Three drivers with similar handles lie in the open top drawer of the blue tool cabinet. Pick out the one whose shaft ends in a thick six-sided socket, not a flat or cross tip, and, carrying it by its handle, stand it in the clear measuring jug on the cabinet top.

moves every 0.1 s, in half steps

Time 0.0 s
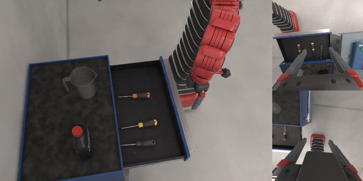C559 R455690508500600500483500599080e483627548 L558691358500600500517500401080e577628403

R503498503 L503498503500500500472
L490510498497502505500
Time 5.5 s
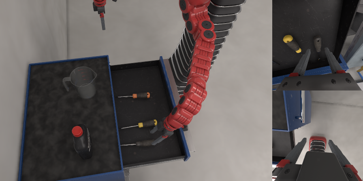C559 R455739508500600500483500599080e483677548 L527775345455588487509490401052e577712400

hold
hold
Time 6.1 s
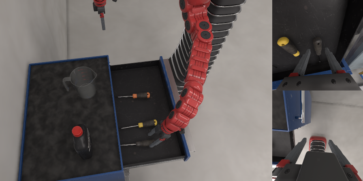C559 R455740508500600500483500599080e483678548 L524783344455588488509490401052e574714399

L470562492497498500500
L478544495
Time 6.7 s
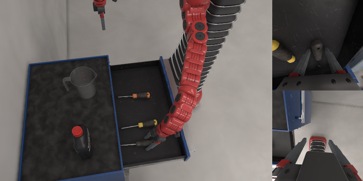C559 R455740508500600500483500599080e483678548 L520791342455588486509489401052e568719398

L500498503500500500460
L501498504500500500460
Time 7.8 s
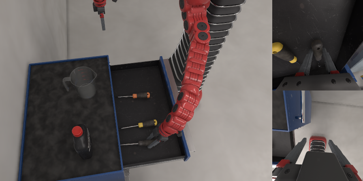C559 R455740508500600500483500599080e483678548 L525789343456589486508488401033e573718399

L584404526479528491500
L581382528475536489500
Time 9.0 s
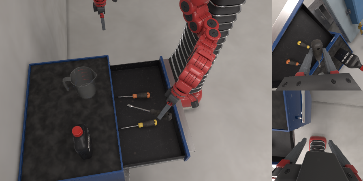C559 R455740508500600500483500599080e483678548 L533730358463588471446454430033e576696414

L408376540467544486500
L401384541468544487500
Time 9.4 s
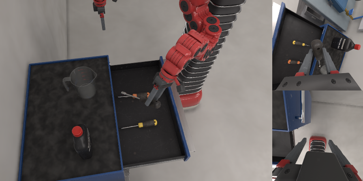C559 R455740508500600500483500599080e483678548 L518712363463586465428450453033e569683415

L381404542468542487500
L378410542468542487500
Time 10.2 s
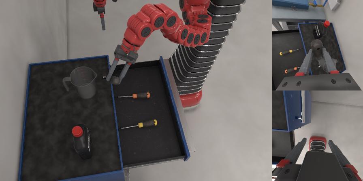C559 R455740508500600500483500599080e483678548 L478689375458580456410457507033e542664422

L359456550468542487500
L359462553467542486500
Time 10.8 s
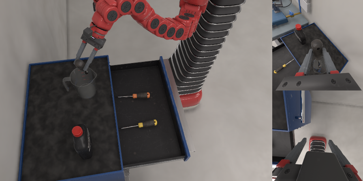C559 R455740508500600500483500599080e483678548 L446682387452574453415473545033e515661435

L439498536484520493500
hold
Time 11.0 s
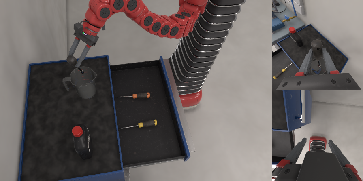C559 R455740508500600500483500599080e483678548 L439681390450573452418478552033e510661438

L489498509
L498496504497502500500
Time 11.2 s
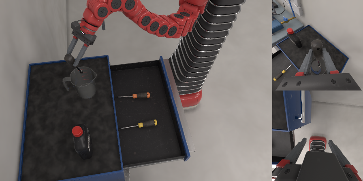C559 R455740508500600500483500599080e483678548 L438682391450572452418479554033e509662439

hold
hold
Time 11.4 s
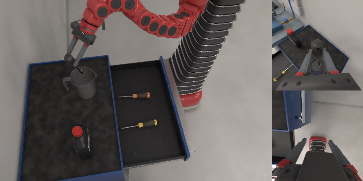C559 R455740508500600500483500599080e483678548 L438682391450572452419480554033e509662439

L501524504
L502554506
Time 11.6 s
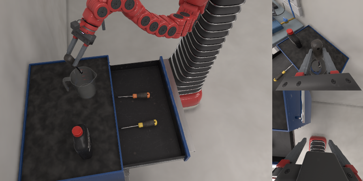C559 R455740508500600500483500599080e483678548 L438682391450572452419480555033e508663439

L501590507
L499616508
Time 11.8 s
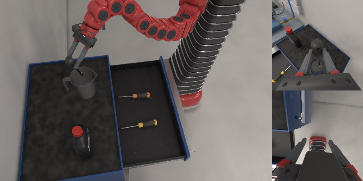C559 R455740508500600500483500599080e483678548 L438688391450571451419480555033e508670439

Re496500495 L501630510e506616508
L501636510e516606510
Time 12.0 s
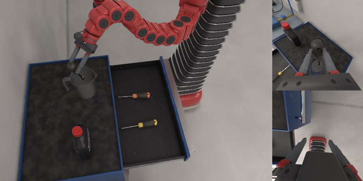C559 R455740508500600500483500599080e483678548 L437698391450572451419480555033e508679440

L503624510e520592512
L504606507501502502500e513584513
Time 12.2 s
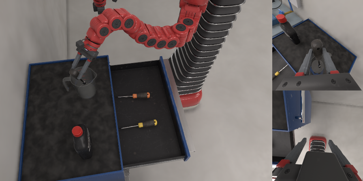C559 R455740508500600500483500599080e483677548 L437709392450572451418480554033e509687441

L504586507e503576519
L502566506e491566521
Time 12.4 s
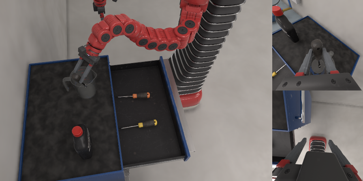C559 R455740508500600500483500599080e483677548 L437716392449572452419480555033e510693442

L501546504e488550520
L503528503e484536516
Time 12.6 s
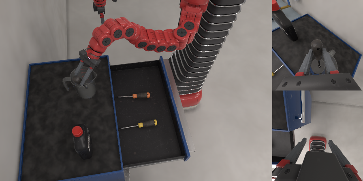C559 R455740508500600500483500599080e483677548 L437721392449572452419479555033e510698444

R503498503 L503514503
hold
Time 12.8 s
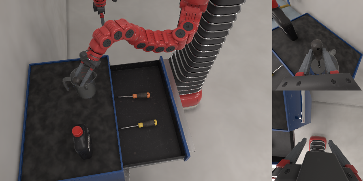C559 R455740508500600500483500599080e483677548 L437723392449572452419479555033e509700445

L503500503
hold
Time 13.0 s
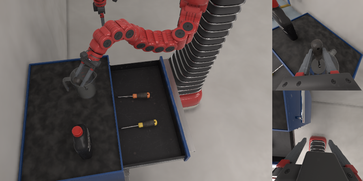C559 R455740508500600500483500599080e483677548 L437723392449572452419479555033e509701445

hold
L503500503499500498529
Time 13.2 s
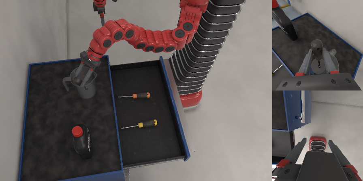C559 R455740508500600500483500599080e483677548 L437723392449572452419479555033e509701445

hold
hold
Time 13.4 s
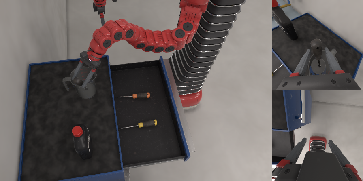C559 R455740508500600500483500599080e483678548 L437723393449572452419479555056e509701445

hold
hold
hold
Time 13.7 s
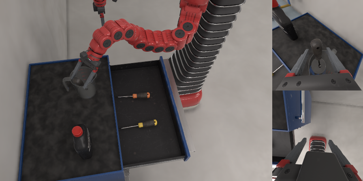C559 R455740508500600500483500599080e483677548 L437723393450572452419480555062e509701446

L506488508
L518472519e490498519
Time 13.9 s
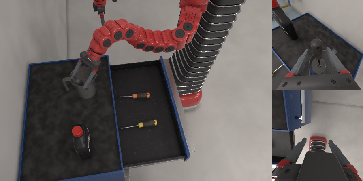C559 R455740508500600500483500599080e483677548 L438723393450572452419480555062e509701446

L534444531e492486530
L548412548e492466538
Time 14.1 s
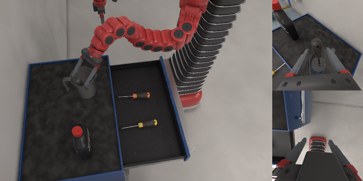C559 R455740508500600500483500599080e483677548 L440719395449571452419480555062e508700448

L556392555e495446535
L556382555e502428522
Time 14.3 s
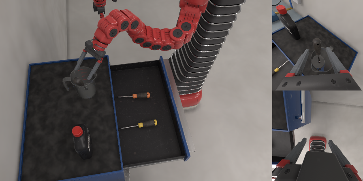C559 R455740508500600500483500599080e483678548 L444710399449571452419479555062e508697451

L550378550e532408494
L544382544502500499500e559392464
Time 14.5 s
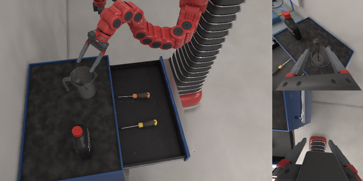C559 R455740508500600500483500599080e483677548 L448701402449571452419479555062e509691452

L539396538e571388448
L530432527e556418458
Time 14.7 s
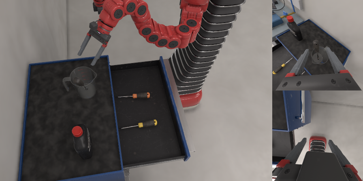C559 R455740508500600500483500599080e483678548 L450693405449571451419479555062e515682449

L520466517e533454475
L509486511
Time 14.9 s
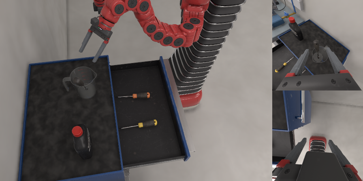C559 R455740508500600500483500599080e483677548 L452690406449571452419480555062e518677446

hold
hold
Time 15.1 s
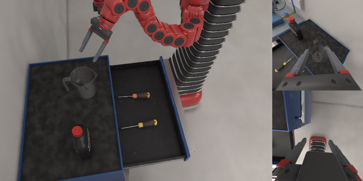C559 R455740508500600500483500599080e483678548 L452690406449572452419479555062e519677446

L503496503500500500500
hold
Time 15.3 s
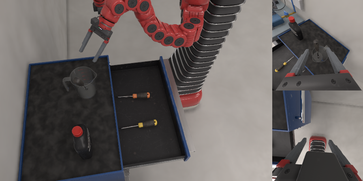C559 R455740508500600500483500599080e483678548 L452690406449572452419479555062e519677446

hold
hold
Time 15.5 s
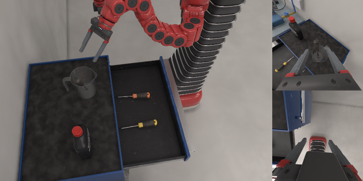C559 R455740508500600500483500599080e483678548 L452690406450572452419479555062e519676446

hold
hold
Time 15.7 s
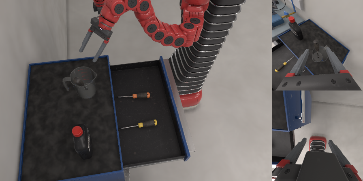C559 R455740508500600500483500599080e483678548 L452690406450572452419479555062e519676446

hold
hold
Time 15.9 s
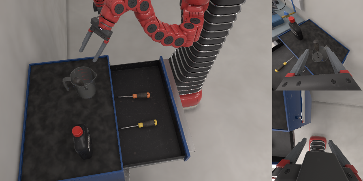C559 R455740508500600500483500599080e483678548 L452690406450572452419479555062e519676446

hold
hold
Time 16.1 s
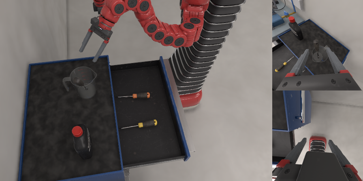C559 R455740508500600500483500599080e483678548 L452690406450572452419479555062e519676446

done
